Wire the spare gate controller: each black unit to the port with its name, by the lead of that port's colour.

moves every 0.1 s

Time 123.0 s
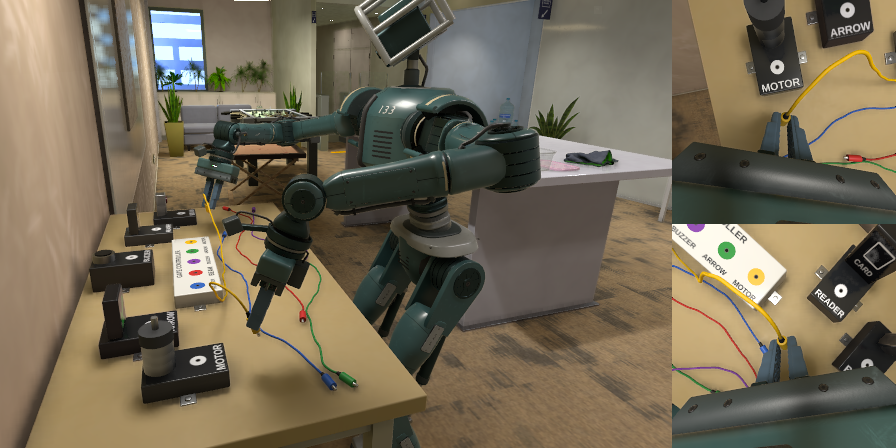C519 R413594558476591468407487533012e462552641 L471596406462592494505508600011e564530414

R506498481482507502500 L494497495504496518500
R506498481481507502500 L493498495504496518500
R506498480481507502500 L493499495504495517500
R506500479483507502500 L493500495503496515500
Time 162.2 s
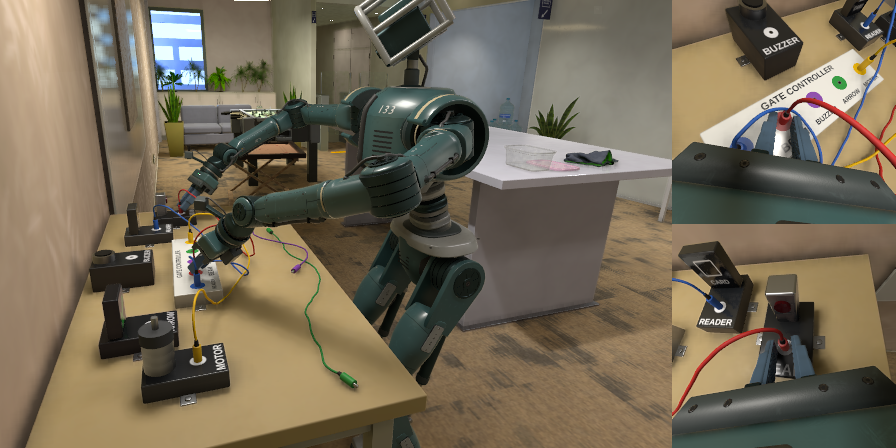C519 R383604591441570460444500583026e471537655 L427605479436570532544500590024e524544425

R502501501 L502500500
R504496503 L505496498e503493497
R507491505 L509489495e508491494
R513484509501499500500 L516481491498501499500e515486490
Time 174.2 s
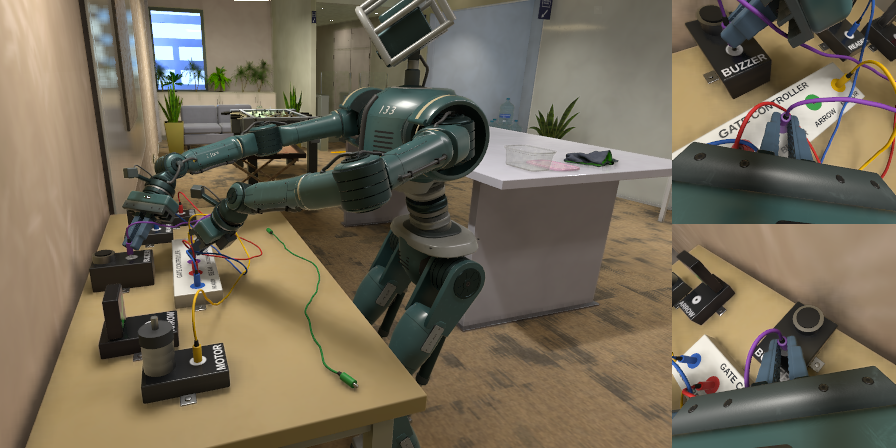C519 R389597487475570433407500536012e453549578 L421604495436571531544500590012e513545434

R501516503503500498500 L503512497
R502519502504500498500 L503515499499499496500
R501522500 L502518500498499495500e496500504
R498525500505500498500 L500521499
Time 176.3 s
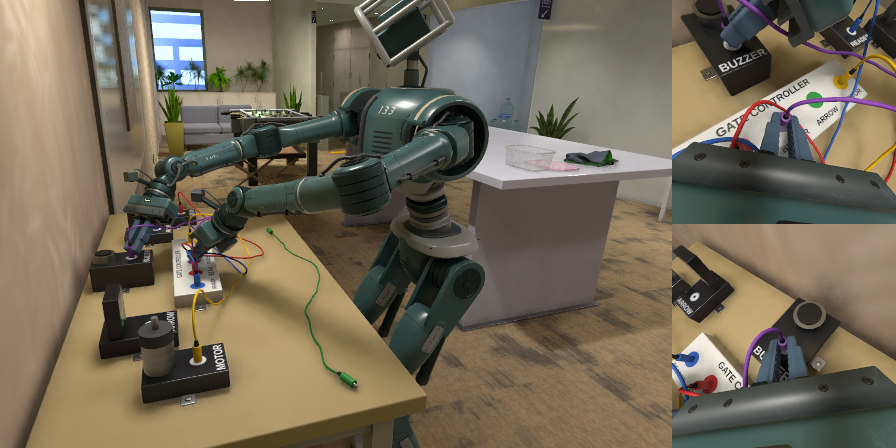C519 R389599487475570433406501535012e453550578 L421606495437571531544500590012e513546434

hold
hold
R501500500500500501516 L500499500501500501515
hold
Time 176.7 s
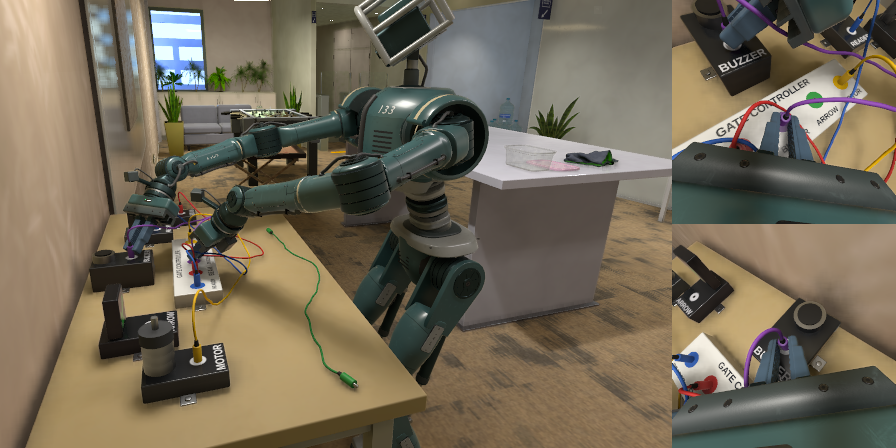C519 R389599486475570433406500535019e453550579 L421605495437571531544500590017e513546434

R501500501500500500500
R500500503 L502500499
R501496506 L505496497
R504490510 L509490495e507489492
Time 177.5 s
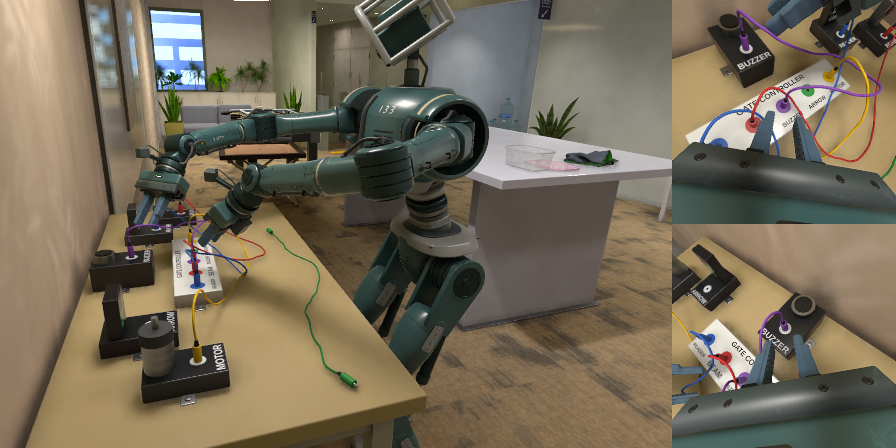C519 R394585499476574438406497533028e449542594 L433592489439574529544501590027e521538427

R513468532515494500500 L533465482493502490500
R513473530518493500500 L533468480491503488500
R515479528518493500500 L533474475490503486500
R517484528518493501500 L532482469489503485500
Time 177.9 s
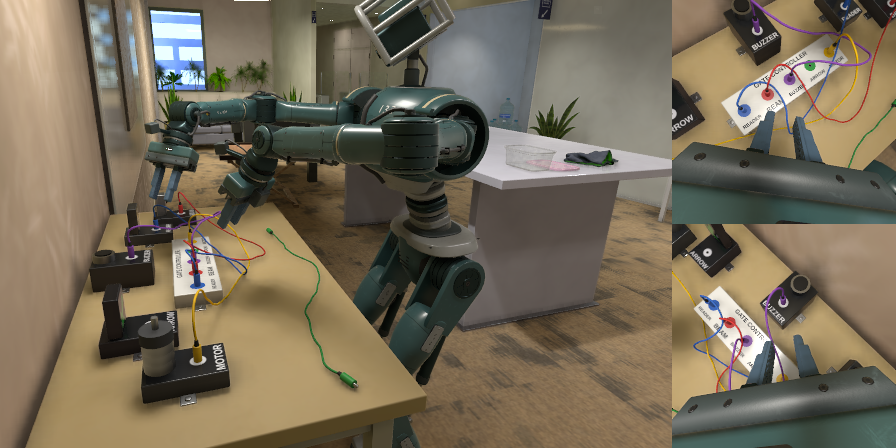C519 R400574512480587455403490522028e448530601 L447579480454586521548504588027e529527422

R521490528518493501500 L530491465488503484500
R524496527519493500500 L529497462488503484500e513488496
R526501527519493500500e503482506 L528501459489503484500e514490496
R527504526518493500500 L528503459489503485500
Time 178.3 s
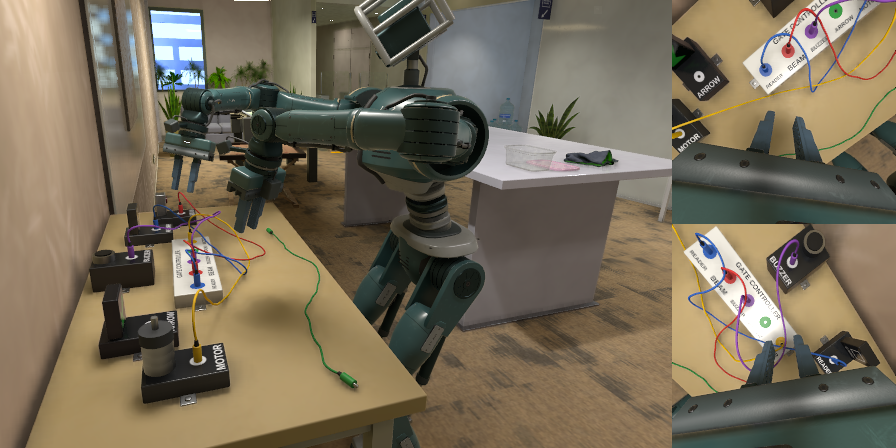C519 R408572522482595475402484510028e449522604 L458578466473596510552506585027e536522420

R527505527518493500500 L528504459488503485500
R526507527518493500500 L527505460488503485500
R526507526518493501500 L527507460489503484500
R527506525518493501500 L527508460489503485500
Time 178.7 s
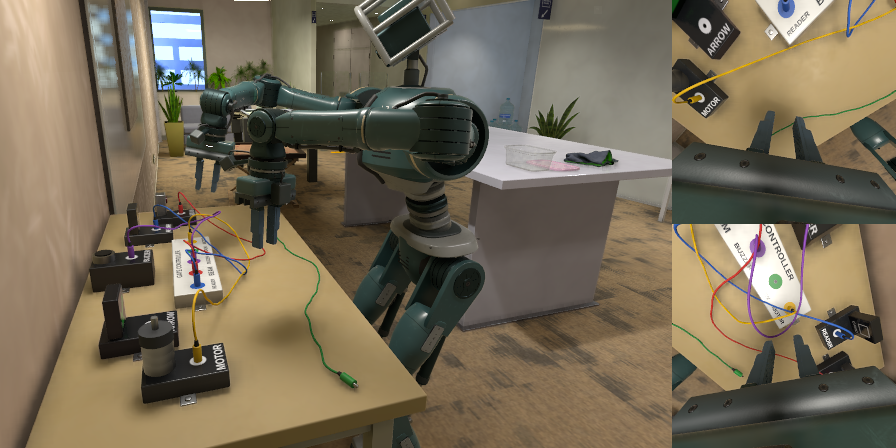C519 R421575535482598501402482494028e450517606 L472580447498600494559507581027e540521419

R528506526518493500500 L527508459488503485500
R527506526518493500500 L527507460488503485500e507498498
R526508526518493500500 L527508460489503485500e505498499
R526509526518493500500 L527508460489503485500e506501498
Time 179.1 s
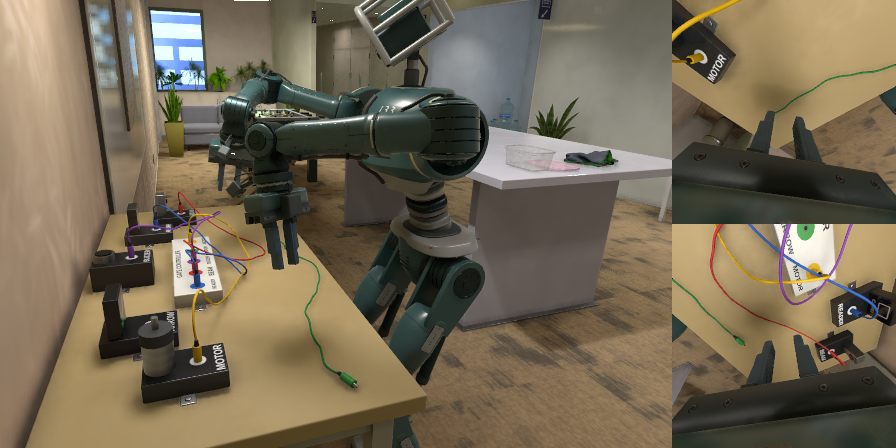C519 R432578546479595525403484479028e451514606 L484583431519596478564506577027e543521418

R526511526518493500500 L528508460488503485500e506502498
R526513525518493501500 L528508461488503485500
R525515524517493501500 L527509461489503486500
R524518523517493500500e499500486 L527510460489503486500
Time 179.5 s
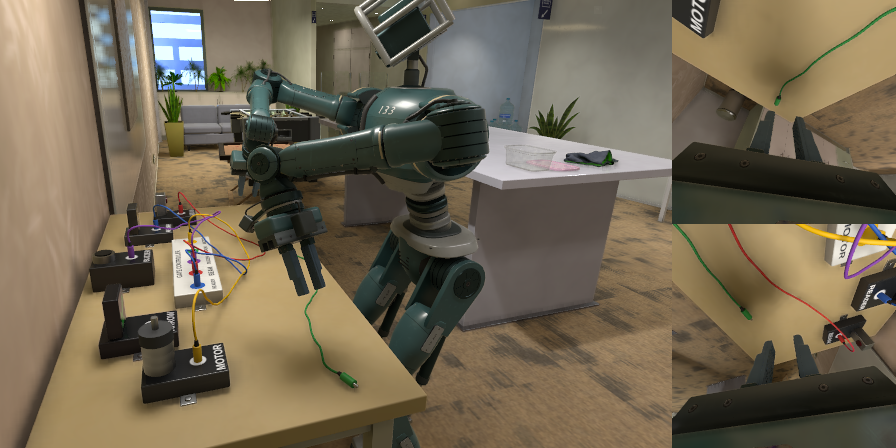C519 R443583556474585545407490465028e451513603 L496587414537585462568503573027e546523417

R525521524518494500500e501494478 L528513460489503486500
R525523524517494500500e501497476 L527516461491503488500
R523526522514495500500e499506479 L522522467493502491500
R519528518510497500500e496516485 L516526476496501495500
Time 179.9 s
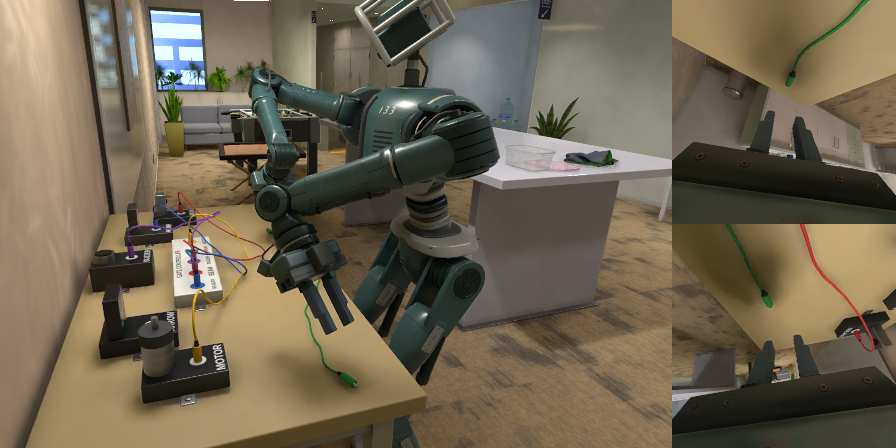C519 R453594566469573561410498456028e451513594 L506595399548573451571500571027e548526416

R512527512505498500500 L509526486498501497500
R507524507502499500500 L505524493
R503519503 L501519498499500500500
R502513501 L500513500
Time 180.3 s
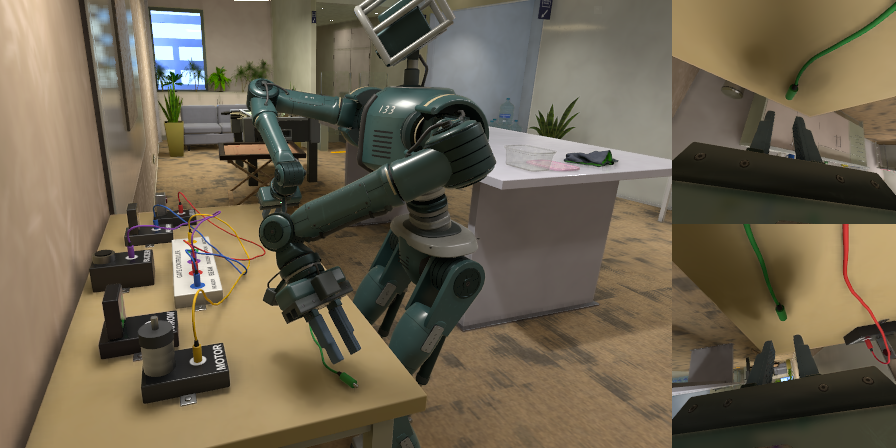C519 R456603569468571563411499455028e450520591 L508604396549571450571500570027e547529416

R501507501500500500500 L500506500
L500502500
hold
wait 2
R498505499 L500505502500501500500
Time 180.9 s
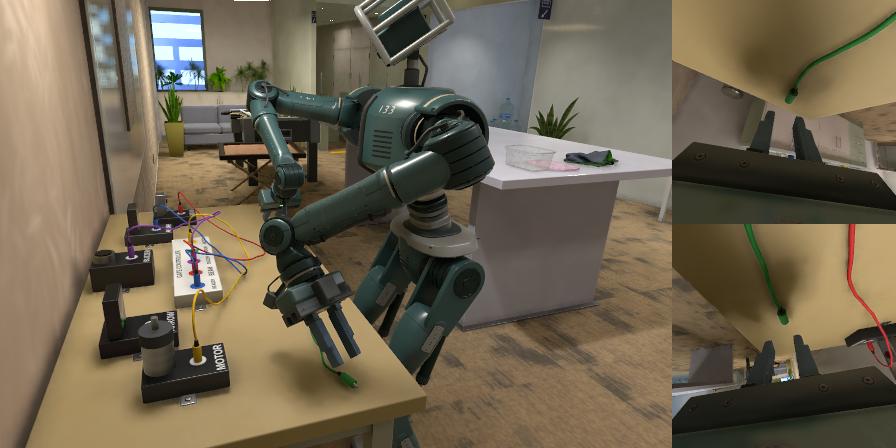C519 R456604569468571563411499455028e450522590 L508605396549571450571500570027e547530416

R496511498500499499500 L501510503
R496516498 L501515503500501499500
R498518499 L500517502500501499500
R499517500 L500516501
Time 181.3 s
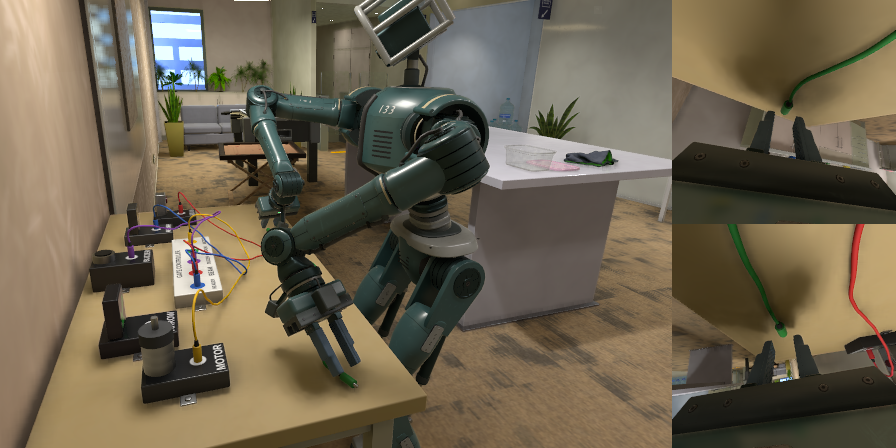C519 R454610568468571563411500454028e449526589 L508610397549571449572500569027e545532416

R500514500 L501513500500501500500
R500509500 L500509500e501506499
R500506500 L500505500e501506499
L500503500e501504501
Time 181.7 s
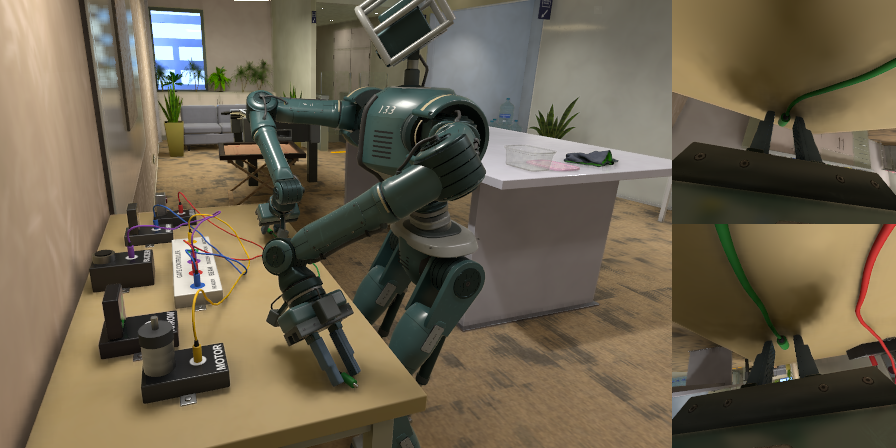C519 R454614568468570563411500454027e449528587 L509614397548571448573500569027e544534416

Le501504501
hold
hold
R500502500499499499473 L500502500501500500473
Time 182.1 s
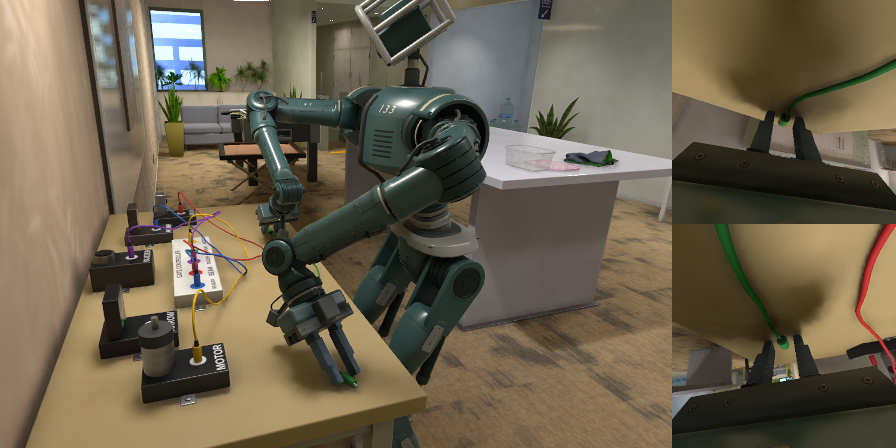C519 R454614568467570563411500454027e449528587 L509614397549570448573500569027e544535416

R500501500 L500501500
hold
hold
hold
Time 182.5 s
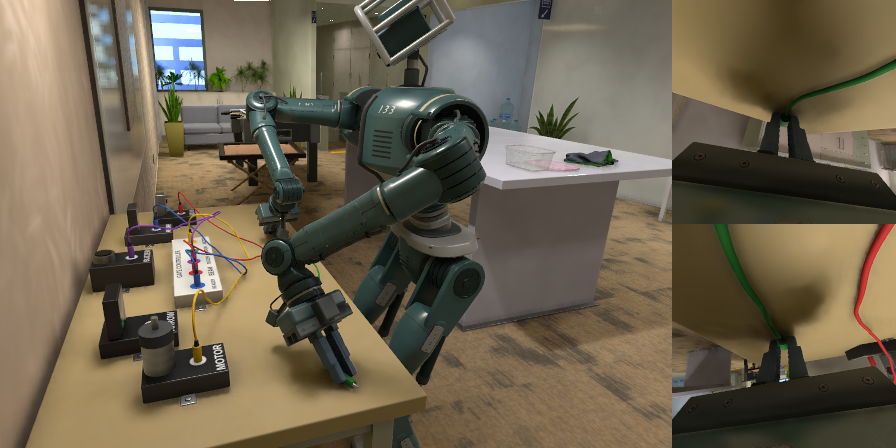C519 R454614568467571562411500454012e449528588 L508614397549571449573500569012e544535416

hold
hold
R499494499 L499494501
R498486498 L497485501500500501500
R496474495496502500500 L494473502501499503500
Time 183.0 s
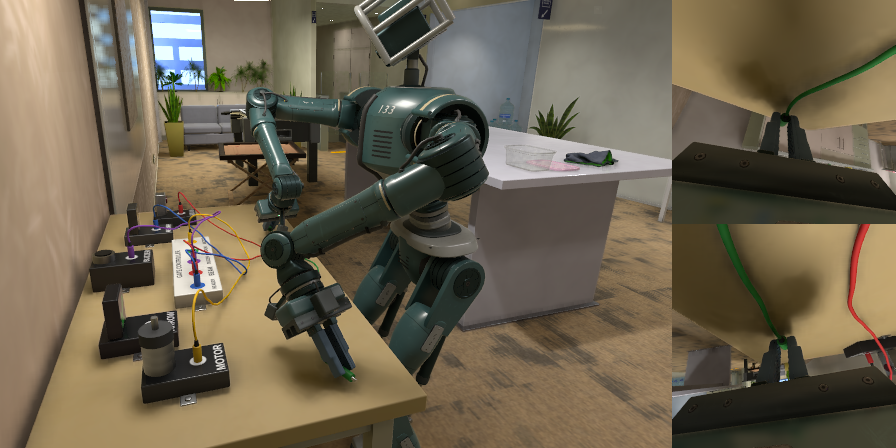C519 R454610567468572562411500454012e449526588 L508610398548571449573500568012e545534416

R495467493492504500500 L492464503502498505500
R494467493488506500500 L489460504505496509500
R494471493485508500500 L488460505507494513500
R494475493483508500500 L486466507508494515500
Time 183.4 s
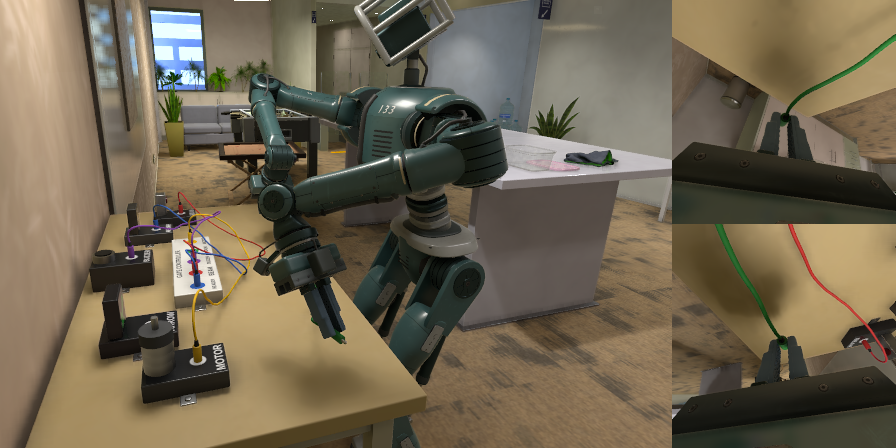C519 R451597564473582550407492463012e450517599 L503593400539582458568506573012e552529415

R493478492482508500500 L483472508508494516500
R491480490483508500500 L479477509508493516500
R490482489483508500500 L477480510508493516500
R488483487483508500500 L475483512508494516500
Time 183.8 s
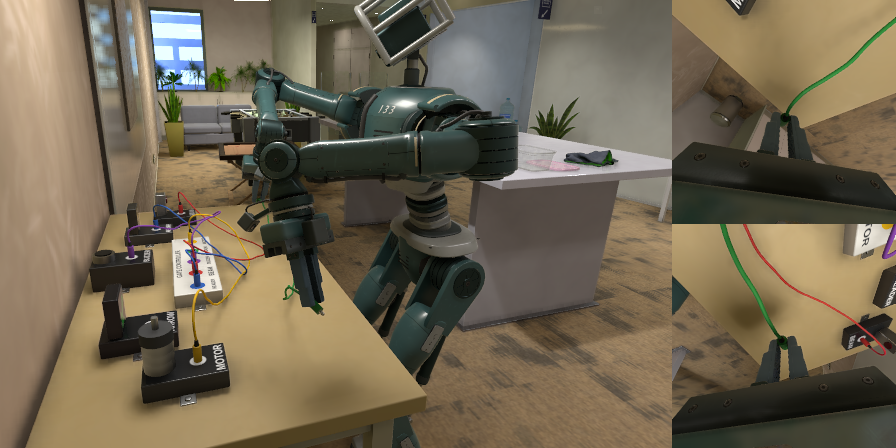C519 R447588560478593530404485478012e452513613 L494584404521593471558512580012e556527415

R487485486482508500500e507497523 L474485513508494516500
R486487485482508500500 L473488513508494516500e499494501
R485488485483508500500 L472491513509494516500
R485489485483508500500 L472493514509494516500
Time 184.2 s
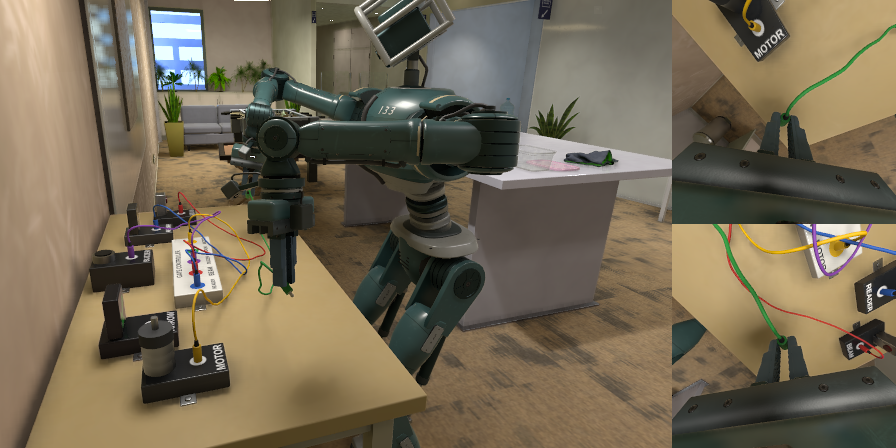C519 R441582554481598508402481494012e455512622 L482579409501599483547514587012e557525415

R484491484482508500500 L471496514508494516500
R484493483482508500500 L471497514508494516500
R484495483483508500500 L471498514508494516500
R484498483483508500500 L471500514509494516500
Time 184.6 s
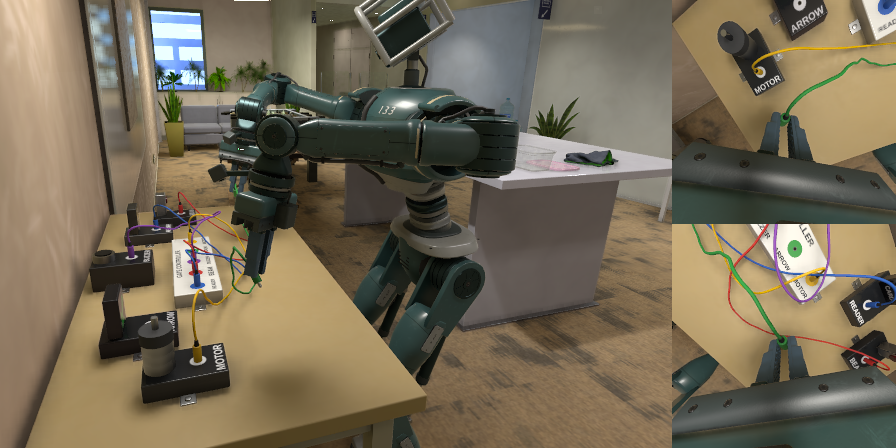C519 R435579547481597485402482510012e456516628 L470578415479597493536514592012e556526415

R484501482482507501500 L471501514509494516500
R485504482482507501500 L471502513508494516500
R486507482482508500500 L471503513508494517500
R488511483482508499500e501513507 L472507512508494517500
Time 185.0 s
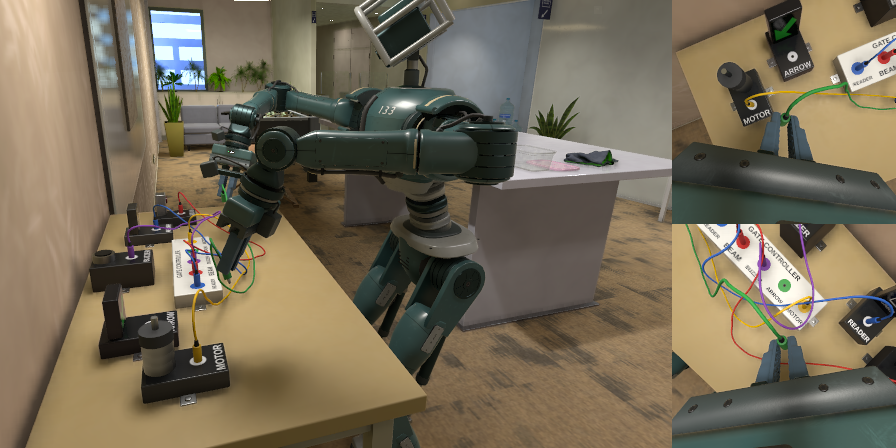C519 R428582539478590463404487526012e456522632 L457579420456590502524510597012e556528415

R490513483482508500500e501514507 L472511510508494516500
R491515483483508500500 L473516507508494516500
R492516483483508500500 L474520506508494516500
R492518483484507500500 L474524505507495514500
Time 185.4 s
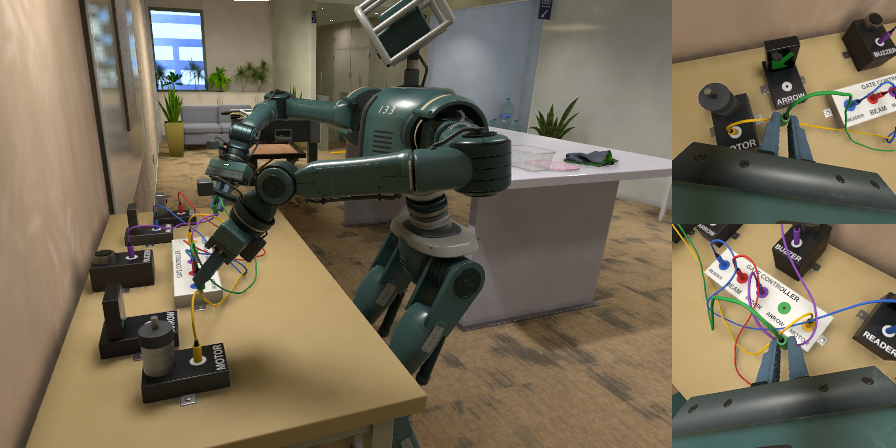C519 R424588532472578445408495539012e456529634 L446587423437577506514503599012e555532414

R492519482486506500500 L474525504506496511500
R492519483491504500500 L477523502504498507500
R492517484495502500500 L481519502502499504500
R494513488 L486514502
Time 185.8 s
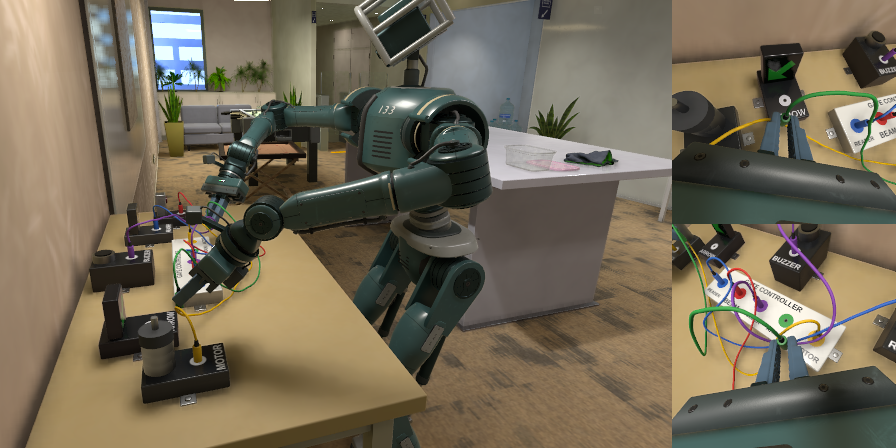C519 R421596525470572437410500544012e454537631 L436596424430571508510499599012e548537416

R496509492 L491509501
R498505496 L496504500
R499501499499500500500 L499501500
hold
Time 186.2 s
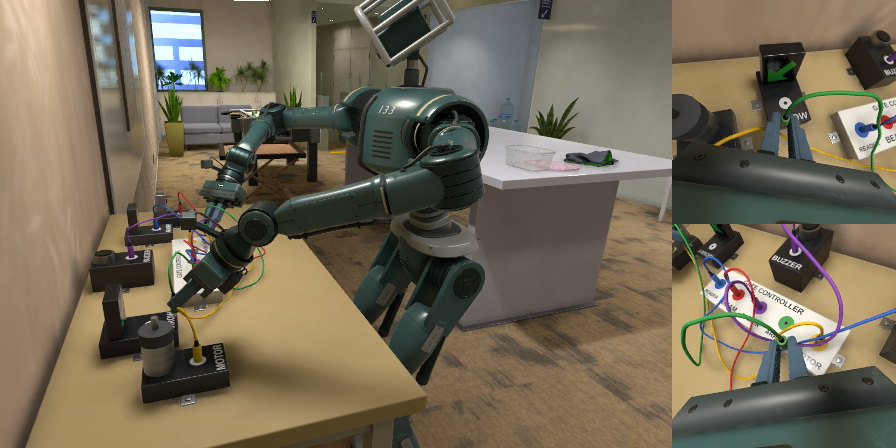C519 R420598524470571437410501544012e454539628 L434597424429570507510500599012e545538416

hold
L500500500
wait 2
R497500495 L495500501
R494500490500500501500 L489500502
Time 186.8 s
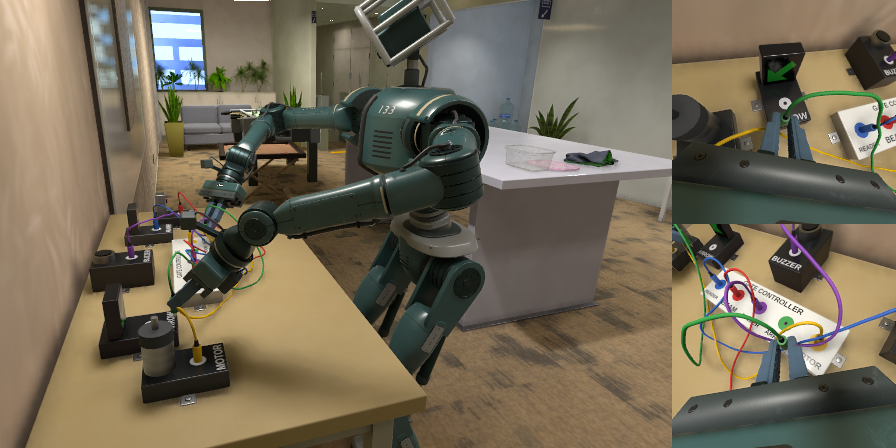C519 R420598524470571436410501544012e453539628 L434597424430571507510500599012e544538416

R491501486 L484502502e483498505
R489502484 L482503502
R489504484 L482504502
R491506486 L485507502
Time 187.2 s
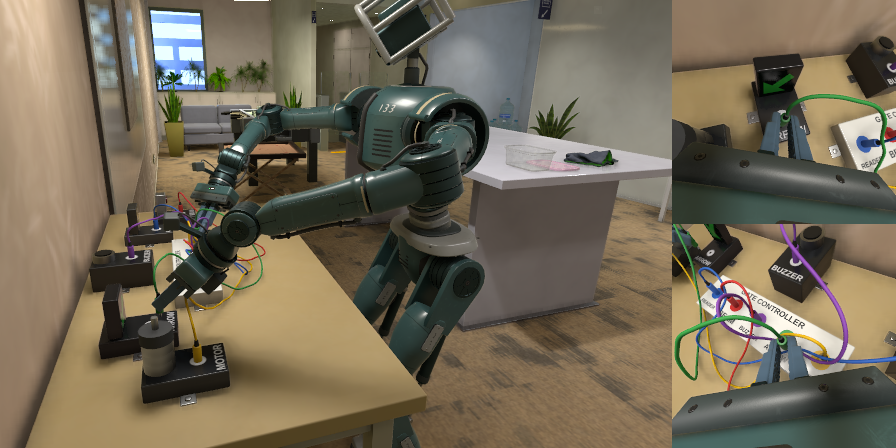C519 R416599517469571437410500544012e451539621 L427599425430571508511500599012e537538419

R494507490499501501500 L489508502
R497507493 L494508502
R498507496 L497507501
R499507496 L497506500
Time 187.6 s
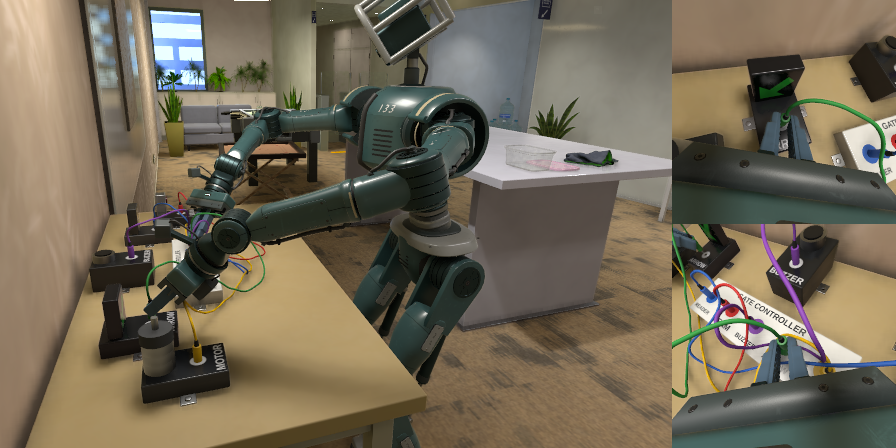C519 R414602513468570436410500544012e451542618 L423602426430571508510500599012e533540420

R499507497 L498507500
R499507499 L498507500
R498507501501500500500e499498498 L500509499
R498509502502500499500 L501512497499500498500
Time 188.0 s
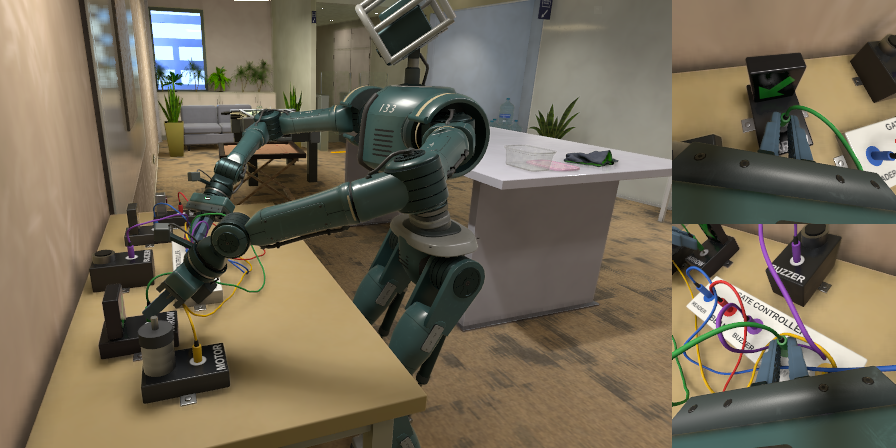C519 R414604513468570436410499544012e450543616 L423603426429570508510500599012e533542421

R499511503 L502515498
R501513504502500498500 L504518499500499496500
R502516502503500498500 L503522501500499495500
R502519500504501497500 L502525501
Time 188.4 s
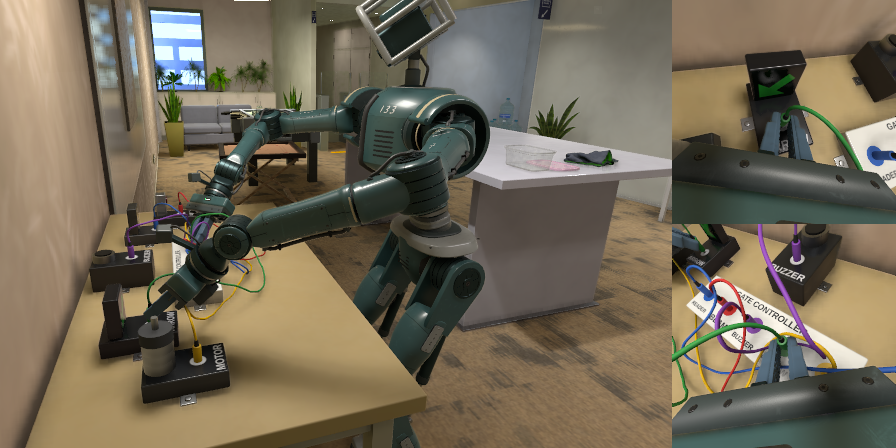C519 R414604513468569435410499544012e450543616 L423604426428569507510500600012e533542421

R500523500505501496500 L501528500500500494500
R498527501 L500533498500501493500
R498532502506500495500 L502538498500501491500
R499535503 L503541498500500491500
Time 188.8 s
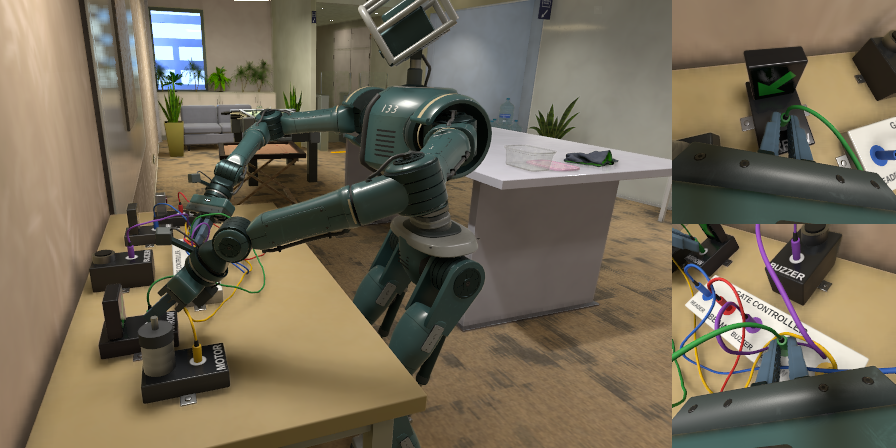C519 R414605513468570435410500544012e450543615 L423605426429570507510500599012e531544421

R499536504 L504540498
hold
R499535503508501495500
hold
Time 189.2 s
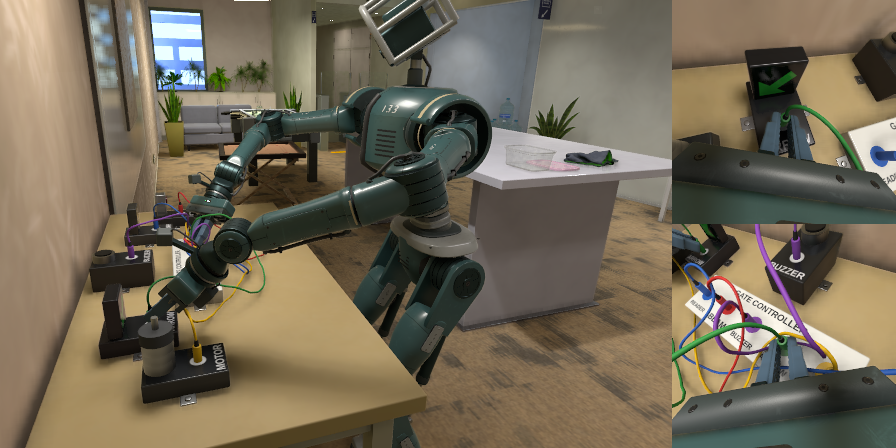C519 R414605513468569435410500544012e450544615 L423605426428569507510500600012e531544421

hold
R499532503 L503538498
R499521502505501497500 L502526499499500493500
R500510501503500498500 L501513499499500496500e498495500
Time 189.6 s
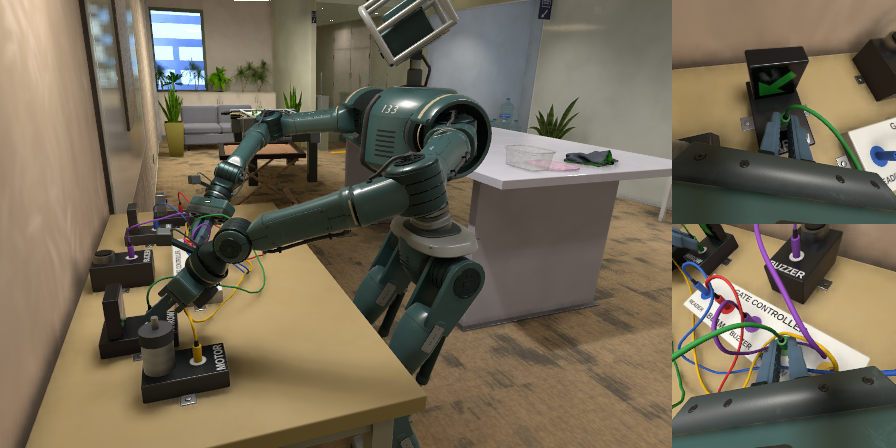C519 R414606513468569435410500544012e450544616 L423605426428570507510500600012e532544421

R500504500502500499500 L500505500500500498500
R500499500 L499500500500500499500
R500498500501500500500 L499498500
hold
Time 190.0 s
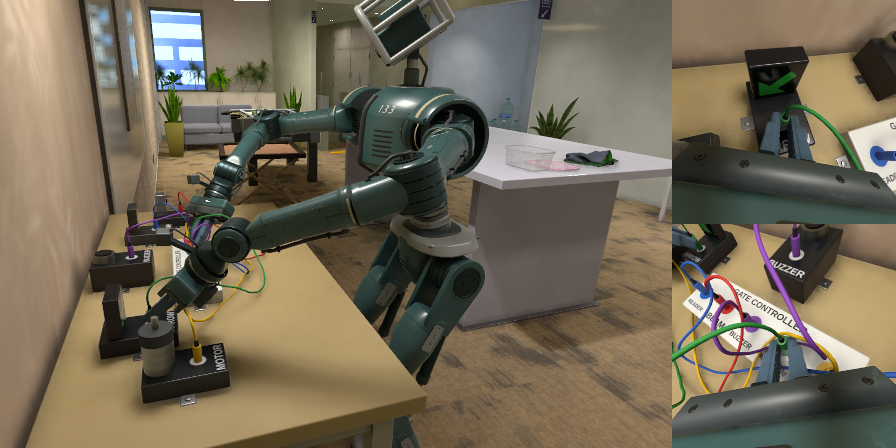C519 R414606513468570436410500544012e450543616 L423605426429570507510500600012e533542421

R500498500
hold
R500498500500500500523 L499498500499500500523
R500499500 L499499500
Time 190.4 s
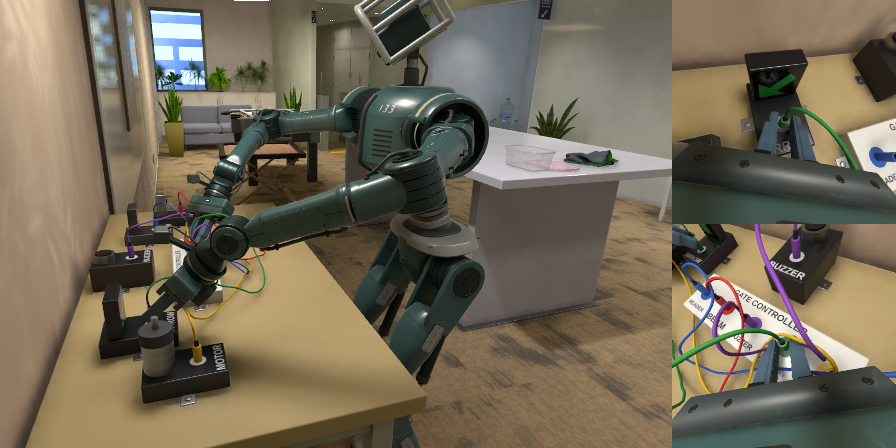C519 R414605513468570436410500544021e450543616 L422604426429570507510501599022e532541421

R500502500 L501502500500500500500
R500504501500500500500
R501501502 L502501500
R502496504 L504496500
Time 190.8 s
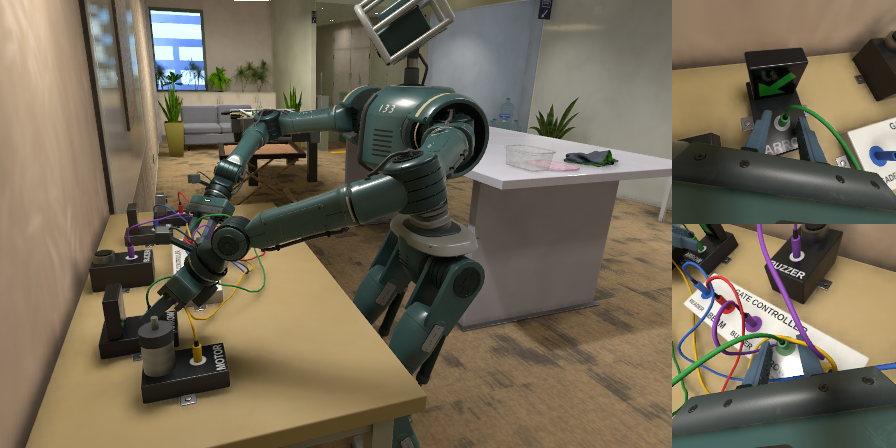C519 R414605513468570436410500544035e450543617 L423604426429570507510500599035e533541421

R503492507 L508492499
R507486512 L514486498
R510480518 L521480497
R512473524e508482528 L527473497
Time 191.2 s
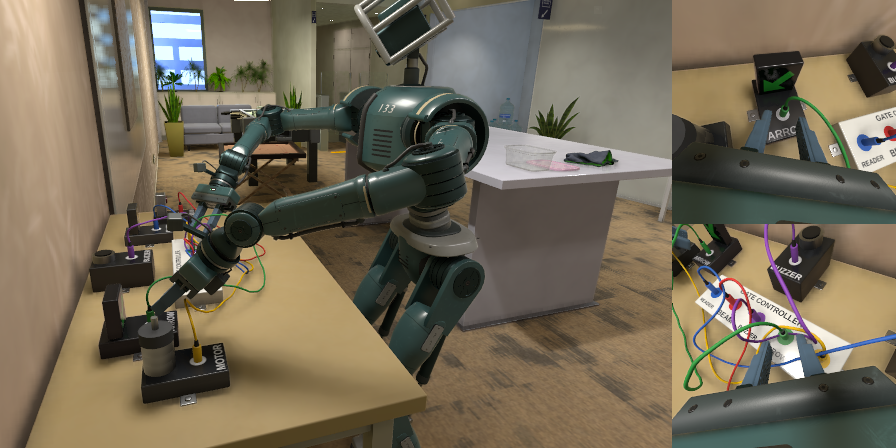C519 R417598519468570436410499544035e452540623 L430597425429570507510500600035e539538418

R514470528 L531470497
R515468530 L533468496
R515469529 L532468496
R513473525 L528472497
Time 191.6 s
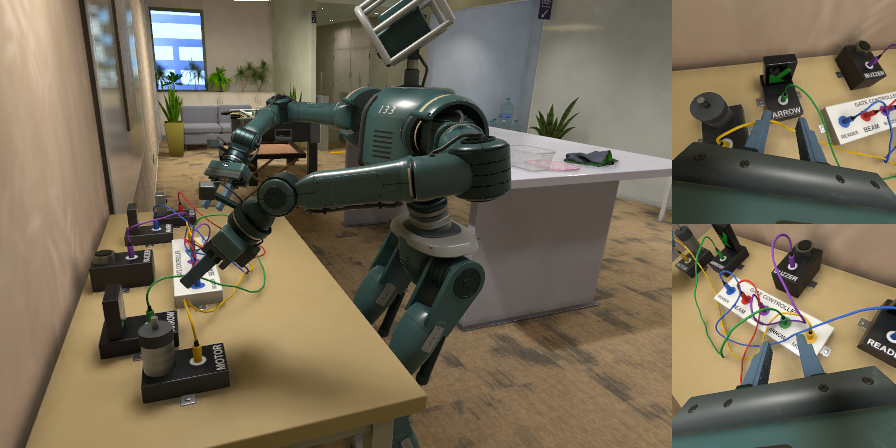C519 R423584532468570436410499544035e457533637 L444584424429570507510501600035e555534414

R511478521 L523477497
R508484515 L516484498
R505490509 L510490499
R502496504 L505496499
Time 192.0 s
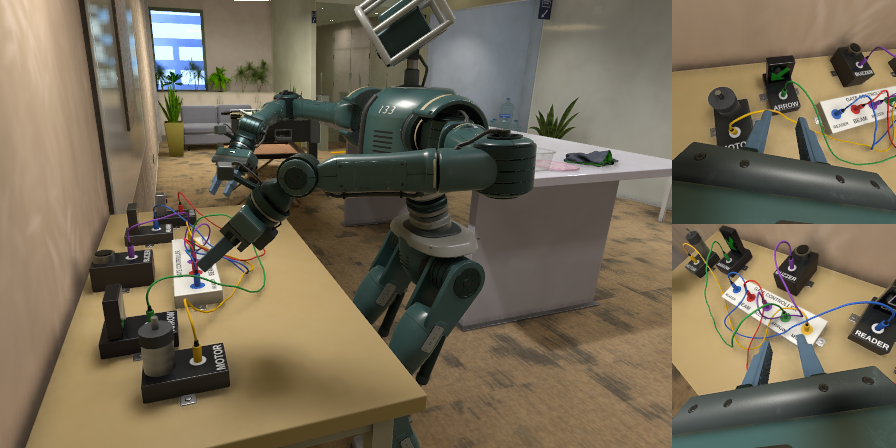C519 R426578537468570436410499544035e462530644 L450577423429570507510500599035e563533414

R500499501
L500500500
hold
hold
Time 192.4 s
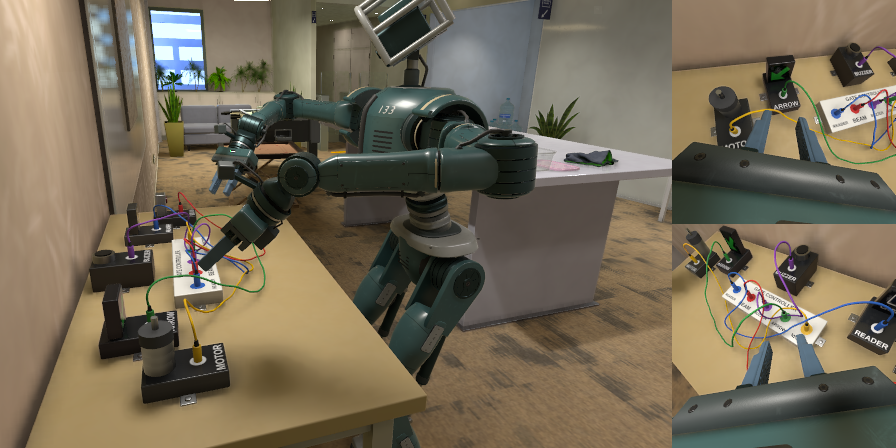C519 R426578537468570436410500544035e462530645 L450577423429570507510500599035e564533414

hold
hold
hold
hold
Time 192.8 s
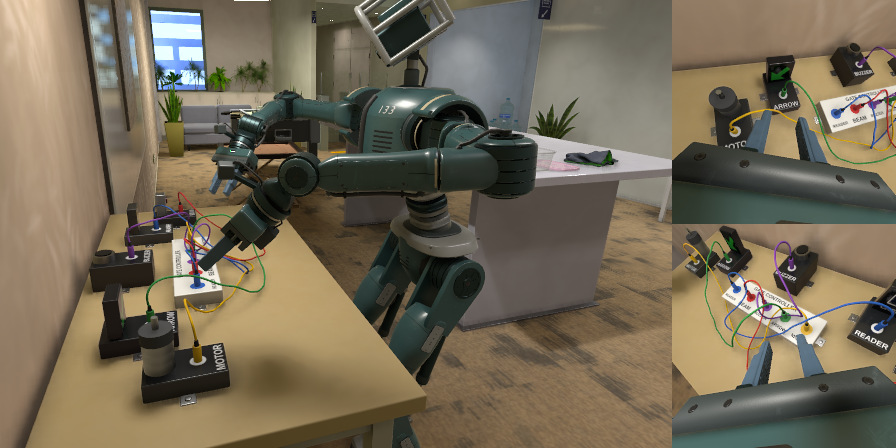C519 R426578537468570436410500544035e462530645 L450577423429570507510500599035e564533414

done
